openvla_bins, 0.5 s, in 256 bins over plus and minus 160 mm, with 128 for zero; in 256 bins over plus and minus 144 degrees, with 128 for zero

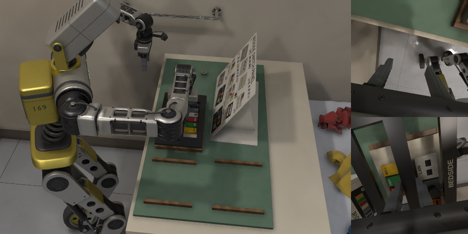R 27 -5 1781, -1 74 67, -99 -8 8, 26. L -132 -238 2019, -1 74 67, -11 67 -74, 65. Base. Camera 1311, 1 -74 -67

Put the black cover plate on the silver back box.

130 100 169 128 128 128 1 128 128 128 128 128 128 150 128 128 128
